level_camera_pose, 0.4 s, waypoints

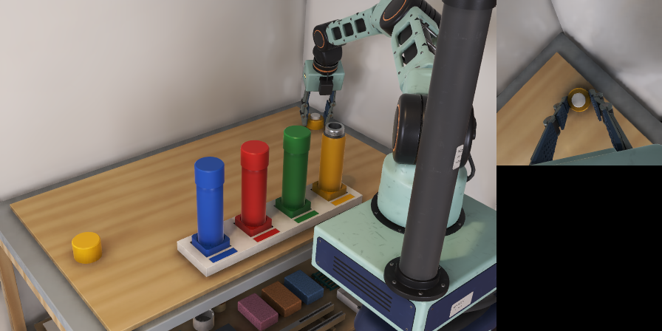R 197 823 1623, -4 95 31, 99 0 12, 47. Base. Camera 864, 1 52 86, 100 -1 0
R549706656496595531599500512047 B500500500

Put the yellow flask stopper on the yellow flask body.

R549702656496595530599500512039
